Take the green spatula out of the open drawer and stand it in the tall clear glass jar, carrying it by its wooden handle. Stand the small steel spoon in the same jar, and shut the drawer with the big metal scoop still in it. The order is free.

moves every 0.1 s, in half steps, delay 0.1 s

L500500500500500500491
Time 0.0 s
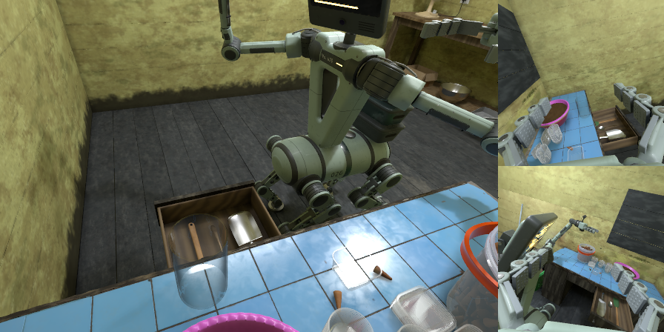C538 R512518501565507424424495435116e482591581 L581525369405507471471498596116e676593413

L493504498501498499500
L480512497504494499481
L461526494507488496500
L439540489511480495472
L420554486516474493500e507446502
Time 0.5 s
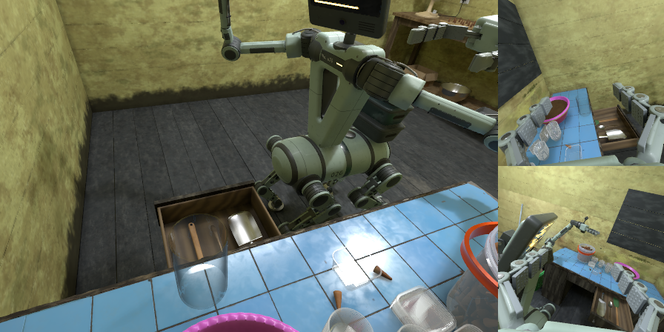C538 R512518501565507424424495435116e482591581 L574529368407511465464495593109e677590414

L408564485517470492475e496430487
L401570487519468490500e480426464
L398574489520466489490e449430432
L401576492520466489500e417450408
L405578497520466492487
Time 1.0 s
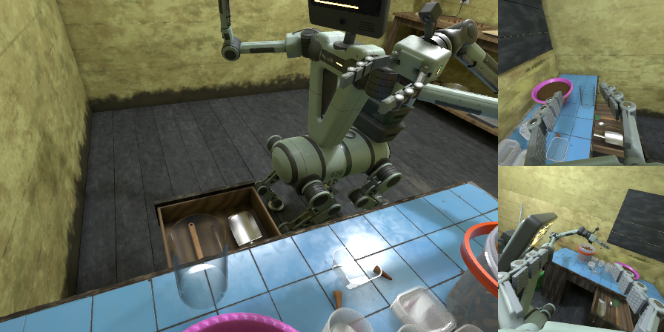C538 R512518501565507424424495435116e482591581 L548548364423527443438485577070e673573406

L407582501520466492500
L409586507519466490487
L415588512519466490500
L419592517520466492488e320554440
L422596522520466489500e330552464
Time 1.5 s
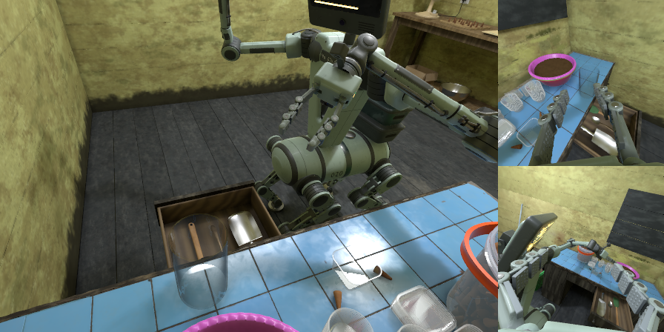C538 R512518501565507424424495435116e482591581 L524571366446545429416479550050e633574379

L425596525519468490489e339548488
L426598530519468490500e356536503
L430602531520468489493e377510510
L433600531519468490500e391490516
L436600531519470490500e399480522
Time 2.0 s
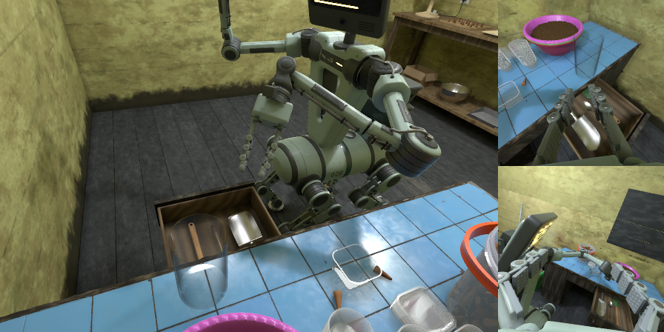C538 R512518501565507424424495435116e482591581 L504598373475562426403482517031e592584377

L439602531520470492500e406476526
L441604531521468491500e410470531
L446608530521468491500e412476538
L451608527520468492500e417504544
L459604523520472492500e428526544
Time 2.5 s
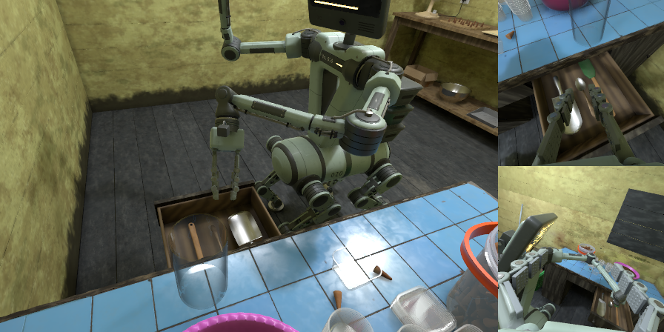C538 R512518501565507424424495435116e482591581 L488627382504576435402491484031e565578385

L466596522519476493500
L476574515516480496500
L484548510510486499500
L491528505506494500500
hold
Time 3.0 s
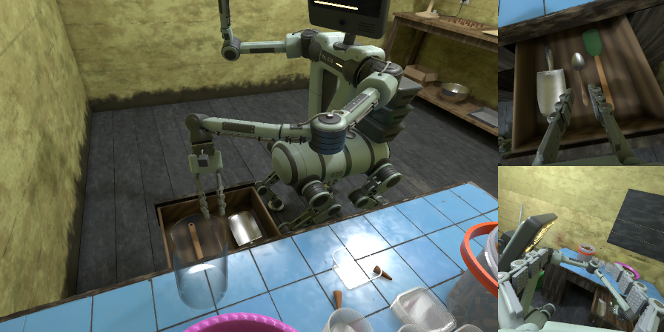C538 R512518501565507424424495435116e482591581 L481647386521582447407500463031e550586396

hold
L500500500501500501500
hold
L500508497
L502520496
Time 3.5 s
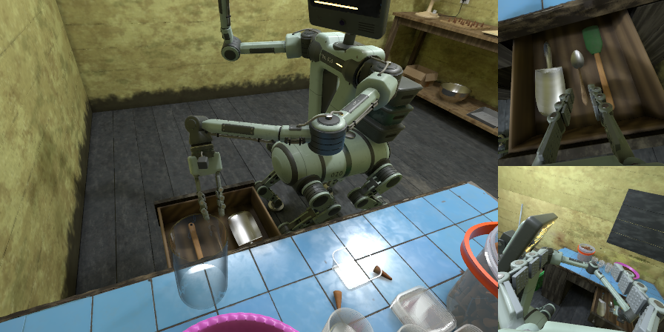C538 R512518501565507424424495435116e482591581 L480648386520583448407500463031e550587397

L502538493
L502554490
L502556493
L502546496
L501532499
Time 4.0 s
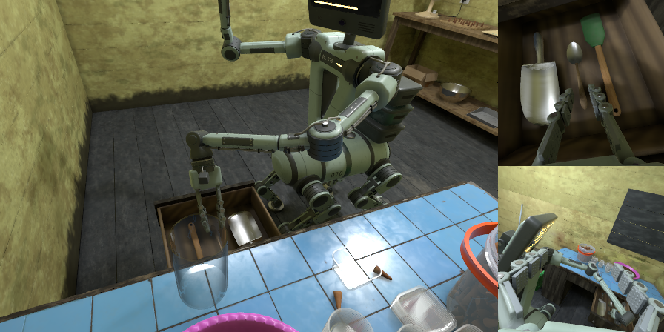C538 R512518501565507424424495435116e482591581 L481659384521583448407500463031e550592397

L501520499
L500512500
hold
L500508500500500500469
hold
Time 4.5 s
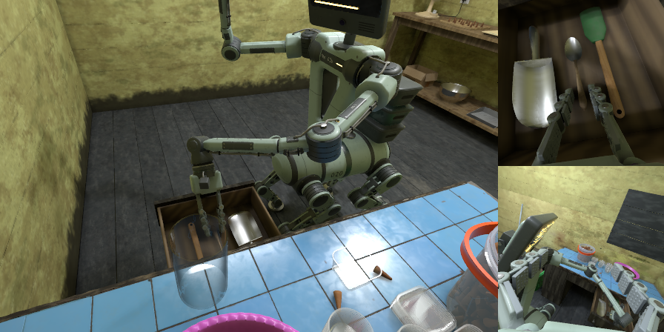C538 R512518502565507424424495435116e482591581 L481663384521583448407500463031e549594398

hold
hold
hold
hold
hold
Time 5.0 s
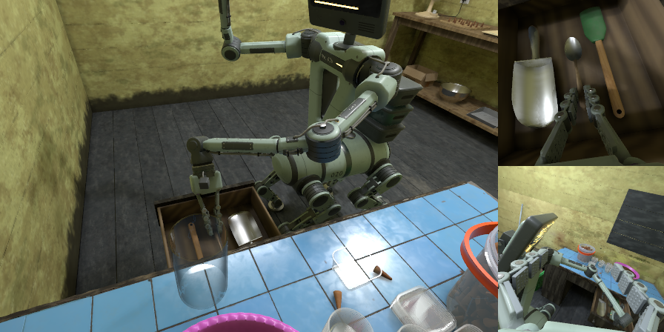C538 R512518502565507424424495435116e482591581 L481663384521583447407500463013e549594398

hold
L500498500
L498488504
L497466508503500500500
L496444510504500502500
L494422508504498504500
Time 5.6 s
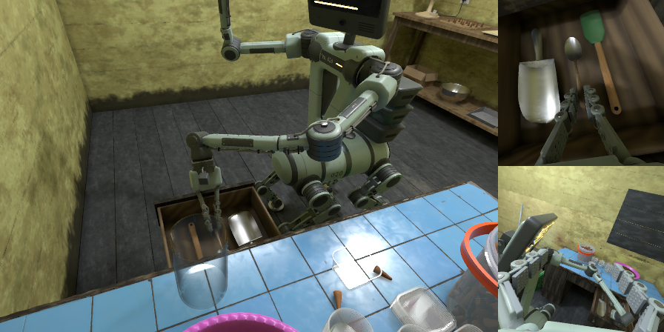C538 R512518501565507424424495435116e482591580 L480658385520583449407500464013e549593398

L496406507507492510500
L497394500512486519500
L500388489515480527500
L503384477518472533500
L506384466519468537500
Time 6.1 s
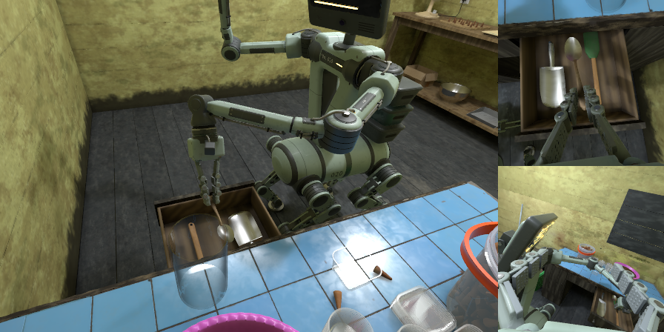C538 R512518501565507424424495435116e482591580 L480630385510591459413488452013e555582392

L507384458519466540500
L508386453519468540500
L508388451519468537500
L510388446518468539500
L508390445519468540500
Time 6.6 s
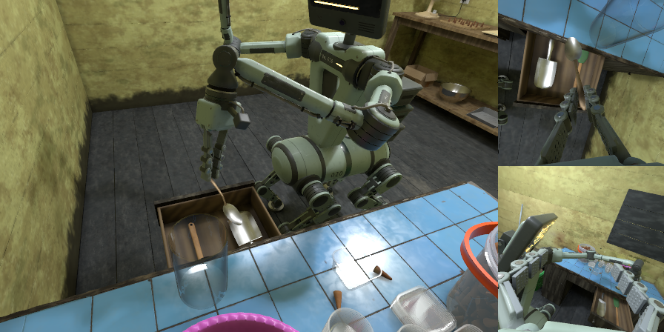C538 R512518501565507424424495435116e482591581 L482598373485596477441473424013e569573384

L510392441519468540500e540472487
L507394438518468541500e538472488
L507396432519466543500
L504406427520464544500
L502418421520464544500
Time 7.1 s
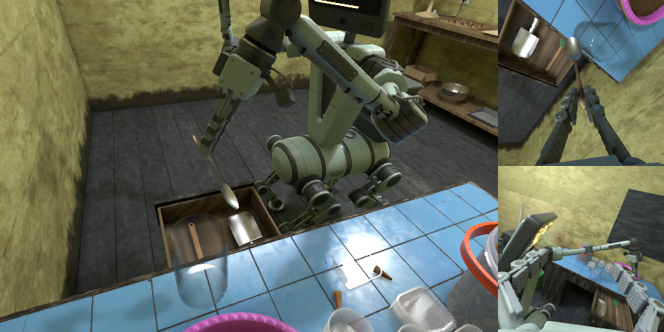C538 R512518501565507424424495435116e482591581 L484569355454587486479474406013e579566380

L499434415519462546500
L498454411520462547500
L495478416519466543500
L493494426515470536500
L494502448511478526500
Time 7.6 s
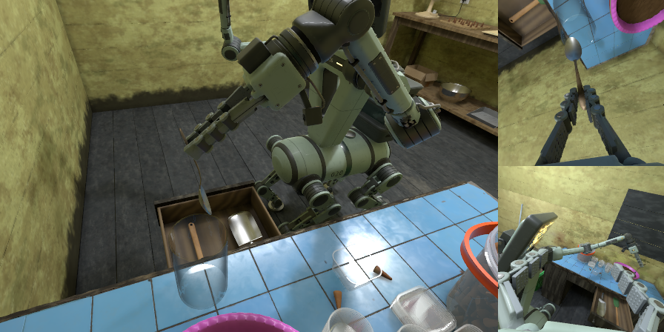C538 R512518501565507424424495435116e482591581 L483556333427566481519493402013e585567378

L495506466505486517500
L496506484503494509500
hold
hold
hold
L500514500
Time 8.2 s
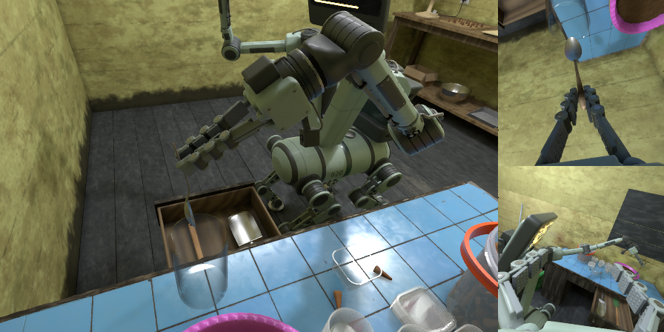C538 R512518501565507424424495435116e482591581 L482556326422559477528500404013e588570377

L500530500
L497554500500500497500
L493574498502500496500
L492590497503500494500
L492596497503500492500
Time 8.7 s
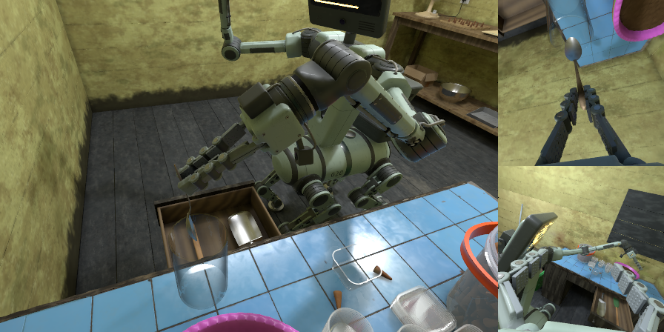C538 R512518501565507424424495435116e482591581 L481567326423560477528500404013e591575376

L490594498503502492500
L493588498502500493500
L497574497502500496500
L499558499
L500546500
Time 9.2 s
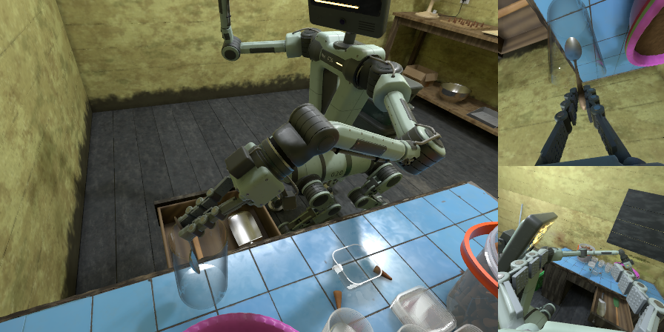C538 R512518501565507424424495435116e482591581 L479592325427565479528500404013e594583376

L500538500
L499528501
L499518501
hold
L501502499500500497511
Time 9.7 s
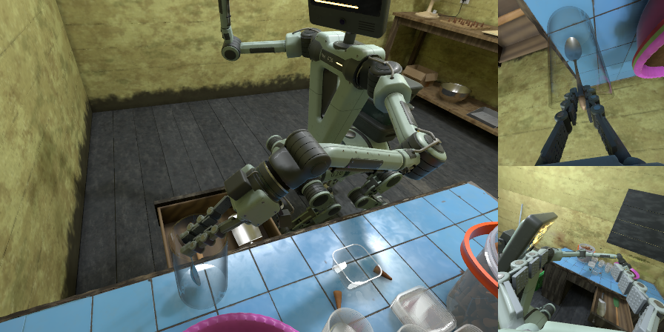C538 R512518501565507424424495435116e482591581 L479601325427565479528500404013e596586376

hold
L500500500500500500500
hold
hold
hold
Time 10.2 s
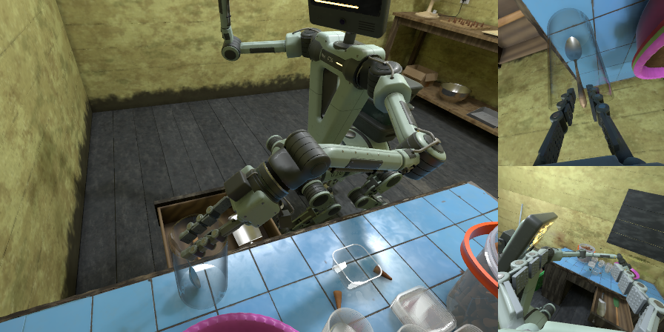C538 R512518501565507424424495435116e482591581 L479601325428566479528500404024e596586376

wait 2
L504494502
L510484504500500500506
L521468508
L531456512499502499508
L536448523496508490500
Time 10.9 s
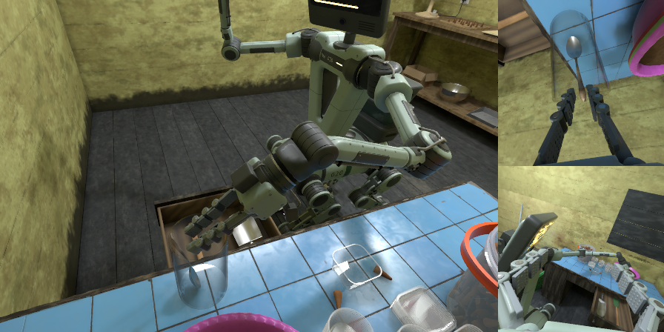C538 R512518501565507424424495435116e482591581 L483597326428566479528500404024e598585376

L535444536492516483510
L523452553488526473500
L511464564484532466500
L496482576481538460500
L486500580480540456504
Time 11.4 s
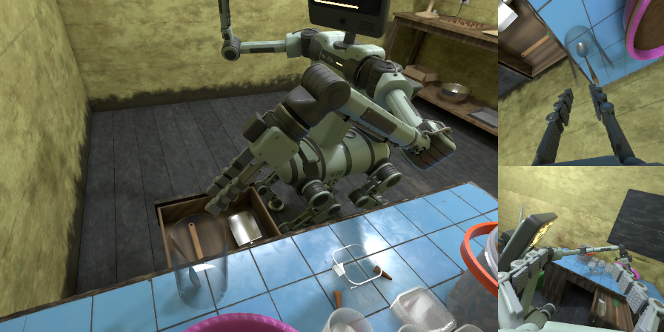C538 R512518501565507424424495435116e482591581 L489584339440578484506485401034e597578376

L476524582478542454500
L469546580478542454500
L465568573480540456500
L462584564481538457503
L463596557480538459500
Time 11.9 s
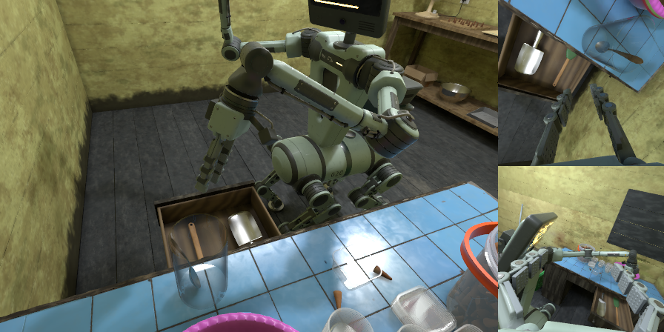C538 R512518501565507424424495435116e482591581 L482596360471594484459473413040e578575380

L462600553481538460500
L462604547482536461500
L465606545482536461500
L467608540480536461500
L468604536481536463500
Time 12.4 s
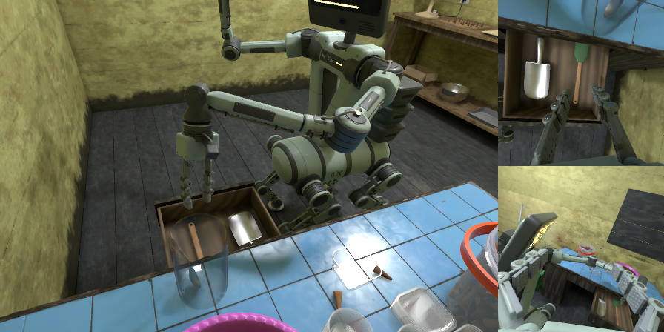C538 R512518501565507424424495435116e482591581 L472624374501596471423482439041e558580390

L474596531484534466500
L480582522484530471500
L487558515488522479500
L491536508493512487500
L496516504496506496500
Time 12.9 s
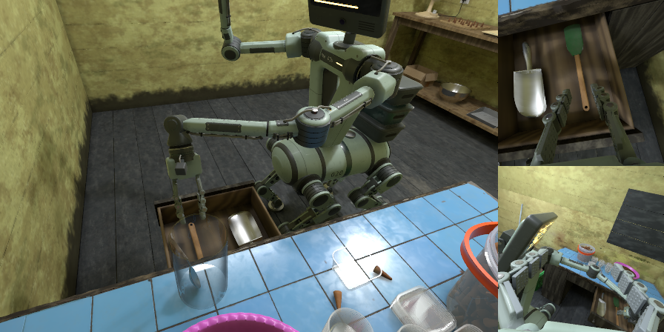C538 R512518501565507424424495435116e482591581 L467646380517588456407499463041e542587404

hold
hold
hold
L500514497
L502528493
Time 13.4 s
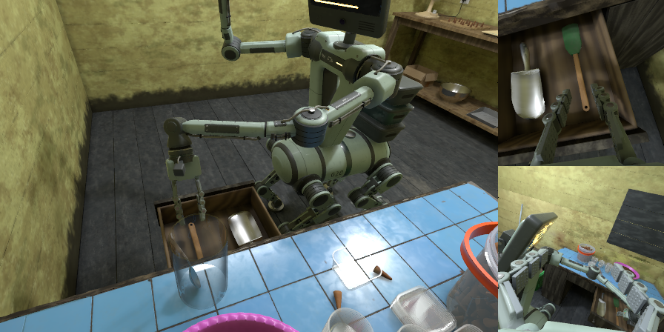C538 R512518501565507424424495435116e482591581 L466647381517587454407500464041e541588406

L503542492
L503548492
L504546493
L502536496500500500500
L499524499
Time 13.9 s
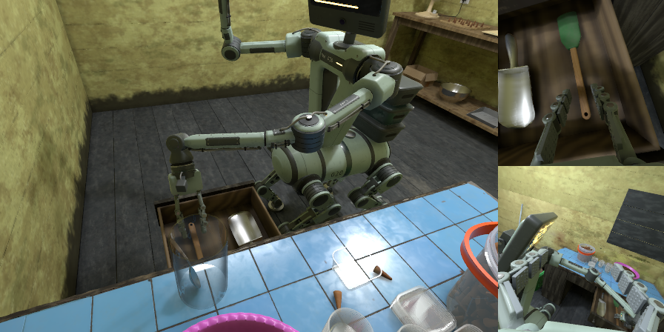C538 R512518501565507424424495435116e482591581 L467659379517587454407500464041e541593407

L500516500
hold
hold
L500500500
L500500500500500500460
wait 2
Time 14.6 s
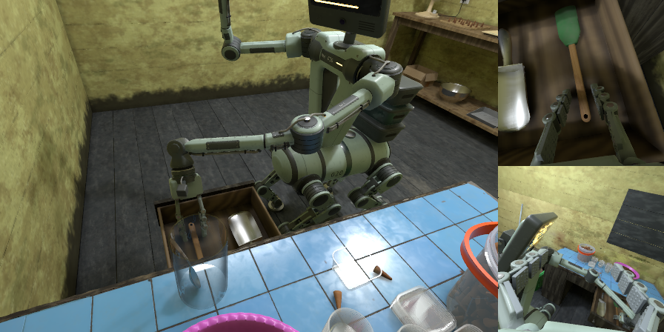C538 R512518501565507424424495435116e482591581 L467662379517587454407500464041e540595408

hold
hold
hold
hold
hold
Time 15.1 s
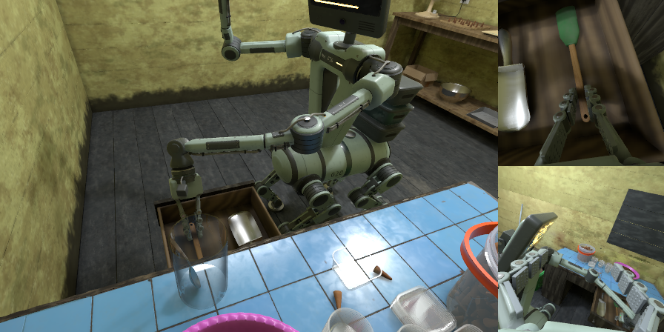C538 R512518501565507424424495435116e482591581 L467662379517587454407500464016e540595408

hold
hold
L500490500504500502500
L500476497508500503500
L502458496514500506500
L501442499521500508500
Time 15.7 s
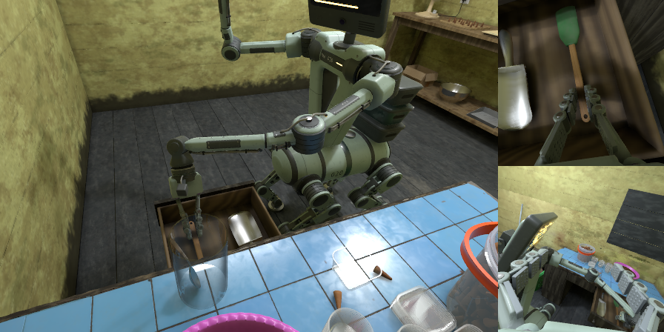C538 R512518501565507424424495435116e482591581 L467659378516589457407500464016e541593406

L498432504525500509500
L494428514525500509500
L487434532521500508500
L481440549518500507500
L478442558514498506500
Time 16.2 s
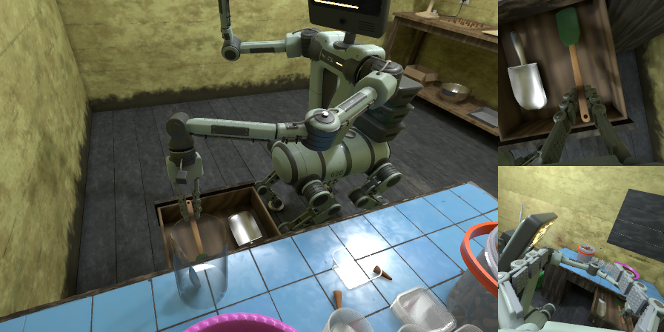C538 R512518501565507424424495435116e482591581 L466642382508597478407500464016e545586400

L479436556511496506500
L482422545513490510500
L491406528512484516500
L501392507512474521500
L510384490514468523500
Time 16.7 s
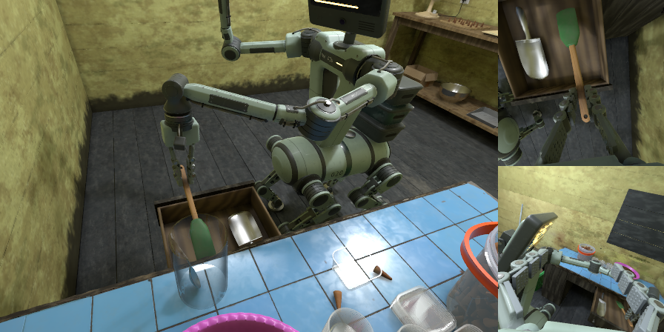C538 R512518501565507424424495435116e482591581 L461622394500600490410496457016e544578401

L516382476514466526500
L522382468512466524500
L525386459512466524500
L525388454512466524500
L528392448512466524500
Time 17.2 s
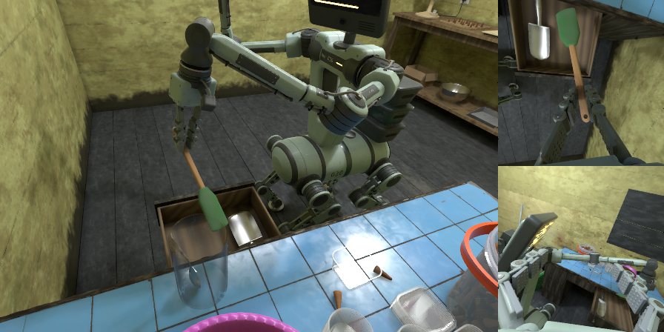C538 R512518501565507424424495435116e482591581 L466589388478597499431483430016e555569392

L529394444512466524500
L530396438511466526500
L528398434511466526500
L527402430511466526500
L527406424511464526500
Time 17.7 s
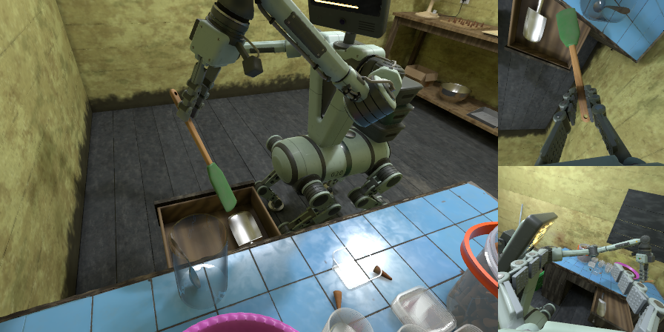C538 R512518501565507424424495435116e482591581 L473560372455589500462480410016e565559387

L523414414512462527500
L519426407514460529500
L513444396512460530500
L508462390511458531500
L502480395511462529500
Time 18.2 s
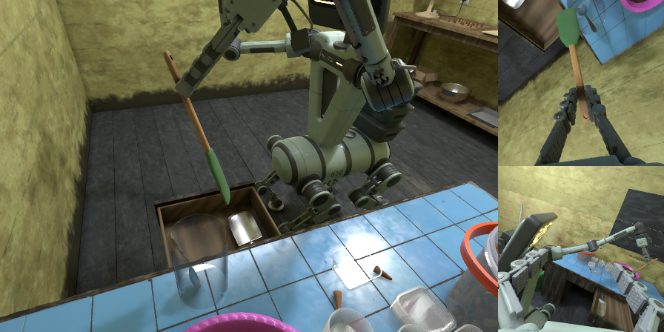C538 R512518501565507424424495435116e482591581 L479538347435576491500489401016e570551387

L500492408508468523500
L499500432507476516500
L499502456504484510500
L498502480500492506500
L499502493
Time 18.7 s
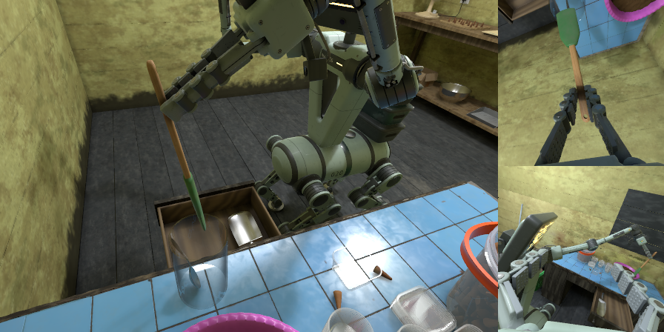C538 R512518501565507424424495435116e482591581 L480536326426564479527500404016e572549387

hold
hold
L499512501
L499528501
L499552499500500497500
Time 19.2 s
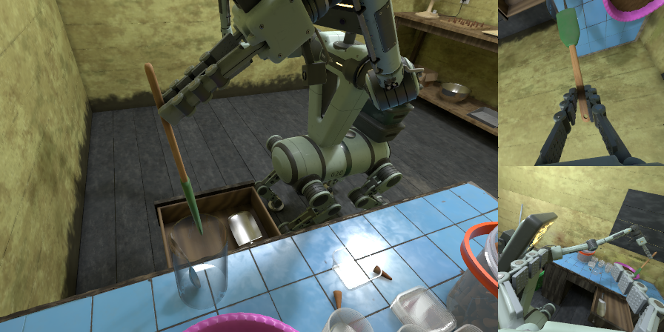C538 R512518501565507424424495435116e482591581 L479537325426563478528500404016e572551386

L497570500503502494500
L496584498504502493500
L496588498503500492500
L496586498503500492500
L497582500504500490500
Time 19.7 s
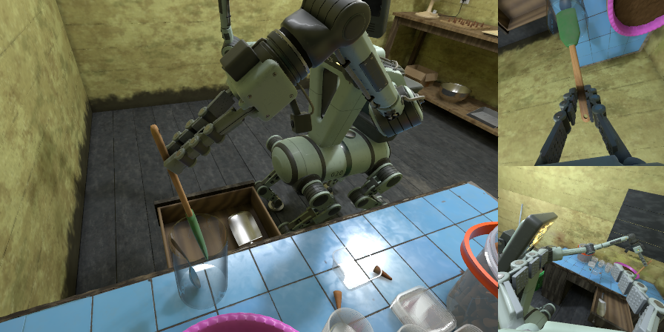C538 R512518501565507424424495435116e482591581 L478556325429567479528500404016e577564381

L496576498503500492500
L496566498503500492500
L493554498503502492500
L489542497502502490500
L486534497502500490500
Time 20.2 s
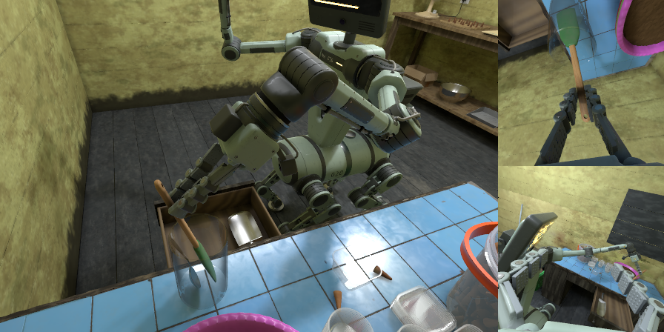C538 R512518501565507424424495435116e482591581 L477576324434573481528500404016e578572380

L489528497503498492500
L493522498
L496514498500500497500
L497506500500500497500
L497500500500500497528
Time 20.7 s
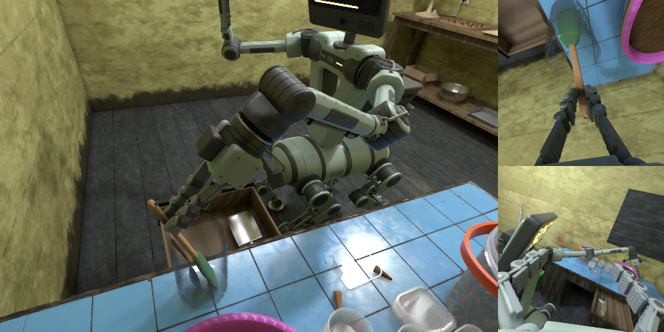C538 R512518501565507424424495435116e482591581 L474583323439578482528500404017e572571382

hold
hold
hold
hold
hold
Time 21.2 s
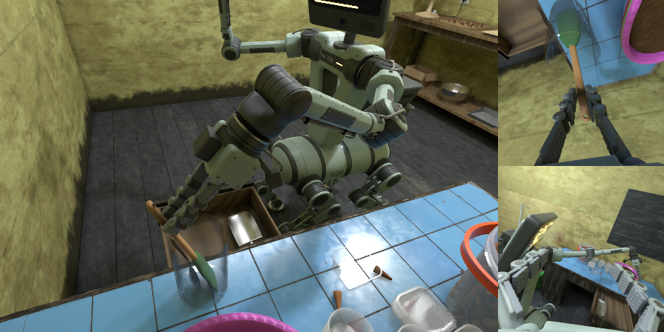C538 R512518501565507424424495435116e482591581 L474583323440578482528500404022e572570382

hold
hold
hold
hold
L511496503500500500504
L521492508
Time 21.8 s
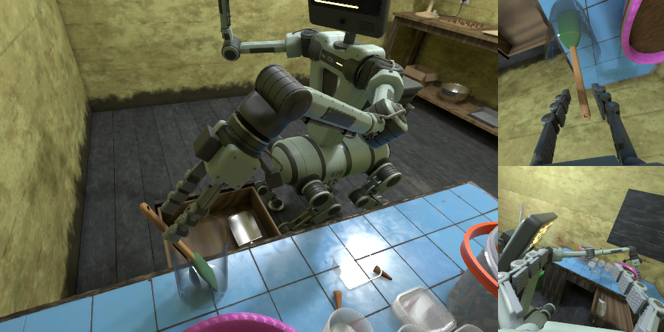C538 R512518501565507424424495435116e482591581 L474583323440578482528500404045e572571382

L535486516499504499500
L543484531497508494491
L547490549495516486500
L542502570491524479481
L528520590488532470500
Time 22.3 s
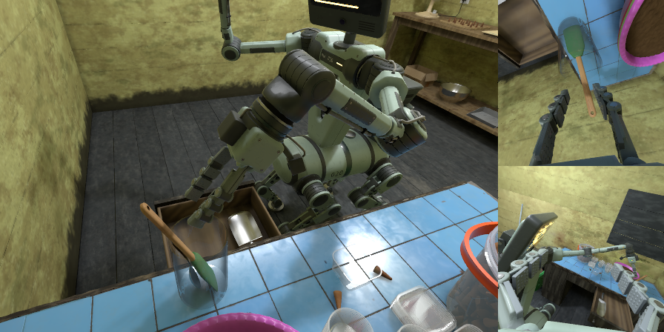C538 R512518501565507424424495435116e482591581 L484580330443580483522495403048e582573378

L511536603485538464484
L493550612485538464500
Re500502500 L484556610487536466493e472502508
L477560608488534467500
L472562610487534469493
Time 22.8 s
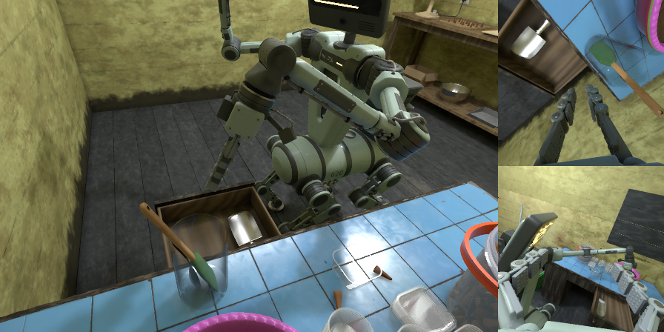C538 R512518501565507424424495435116e482591581 L486590357464592485487480403018e582575378

L471566605488532470500
L471566603488532470495
L470566601486532471500
L468568600488532473494
L470574596489530471500
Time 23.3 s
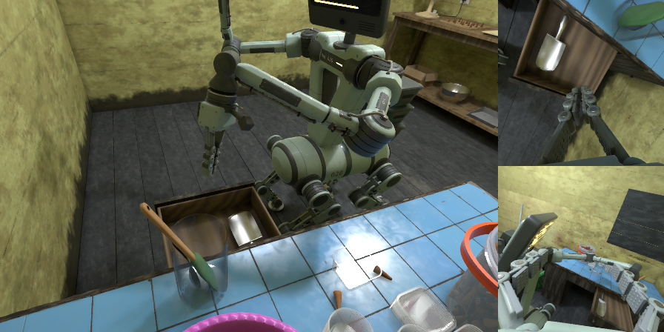C538 R512518501565507424424495435116e482591581 L479608386486597480452475416005e566578385

L470576593488532470500
L471580586485534470500
L474586577485534470500
L482592562485534470500
L486590546486534471500
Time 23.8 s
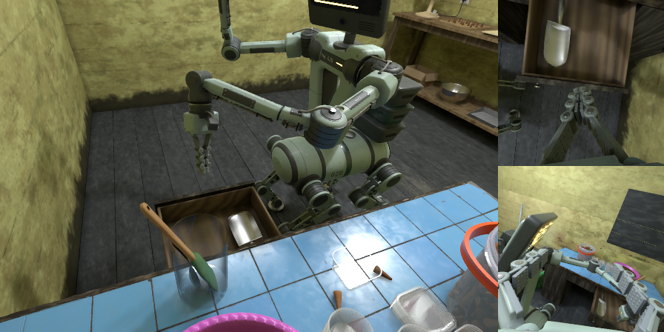C538 R512518501565507424424495435116e482591581 L471630411506595468423484438000e546584399

L494582523489530474500
L500570503491524479500
L509554483492518486500
L515538469495512491500
L521520452497506494500
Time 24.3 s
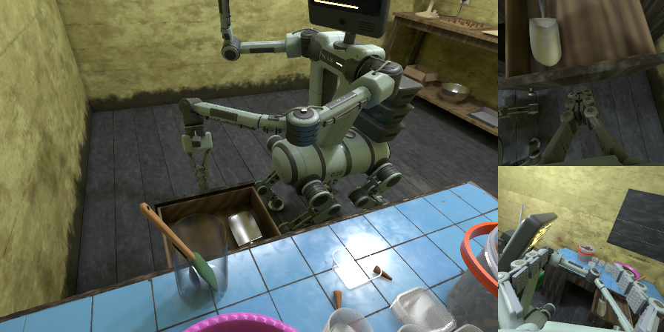C538 R512518501565507424424495435116e482591581 L470651415517588455408498461000e538591410

L525508437
L531502420
L536502410500500500500
L537502406
L539500405
